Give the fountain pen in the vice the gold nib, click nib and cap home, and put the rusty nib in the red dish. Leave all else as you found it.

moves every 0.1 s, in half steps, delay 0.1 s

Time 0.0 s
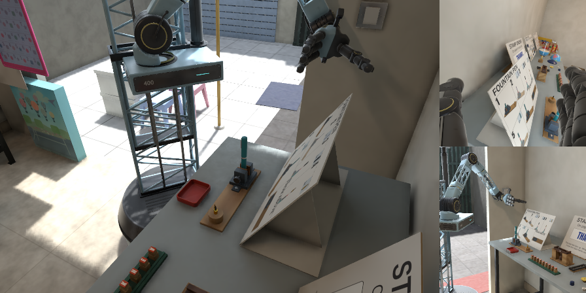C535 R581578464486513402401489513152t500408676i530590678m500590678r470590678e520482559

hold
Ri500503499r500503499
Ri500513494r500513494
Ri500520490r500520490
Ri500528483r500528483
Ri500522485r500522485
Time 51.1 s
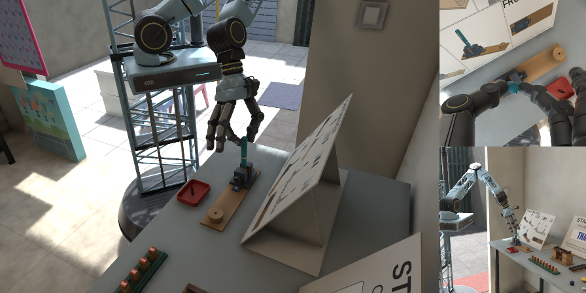C535 R515618433516590459413494451016t500480674i530596676m500519678r470595675e540503559

R488434530t500486501i500517490m500512500r500520488e465466556
R488426535t500486501i500516489m500512500r500519487e460466563
R486428534t500487501i500512491m500511501r500514490e465476563
R486436529t500489500i500510491m500510500e483502558
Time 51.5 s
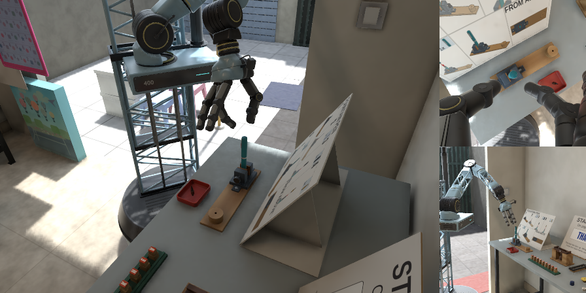C535 R513604440517590459413494451043t500466676i530615665m500532678r470617663e532497572

R491452522t500493500i500507494r500505496e491510544
R495466516t500497500
R496480507i500503498
R499492502
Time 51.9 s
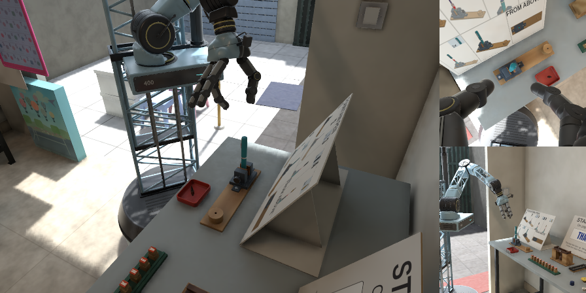C535 R511595444517590459413494451059t500458676i530624657m500540678r470624657e530498579

hold
hold
hold
hold
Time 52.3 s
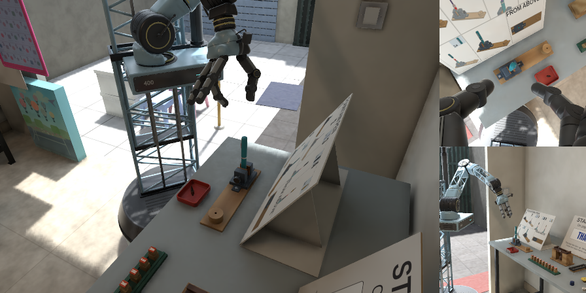C535 R511594444516590459413494451060t500458676i530625657m500541678r470624657e530498579

hold
hold
hold
hold
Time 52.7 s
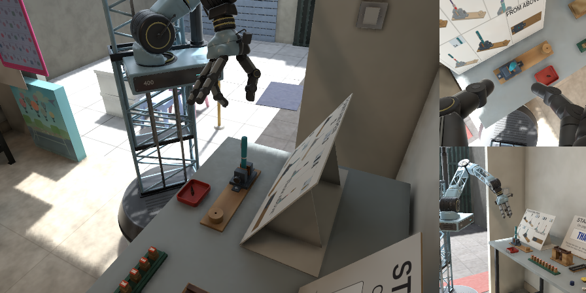C535 R511594444516590459413494451060t500458676i530625657m500541678r470624657e530498579

hold
hold
hold
hold
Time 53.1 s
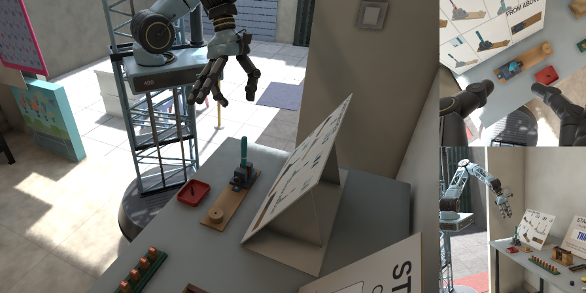C535 R511594444516590459413494451060t500458676i530625657m500541678r470624657e530498579

done
